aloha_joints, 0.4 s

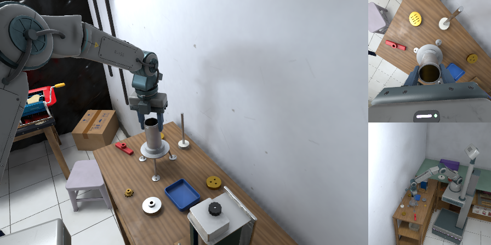R joints -59 44 -18 81 14 57 163, 462 443 183, 0 0 -100, 82 -57 0, 51. Torso joints 545. Camera 335 -228 676, 28 76 -58, 93 -37 -4
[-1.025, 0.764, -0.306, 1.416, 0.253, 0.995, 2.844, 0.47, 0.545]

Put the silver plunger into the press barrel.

[-1.022, 0.766, -0.307, 1.409, 0.258, 1.007, 2.857, 0.64, 0.545]
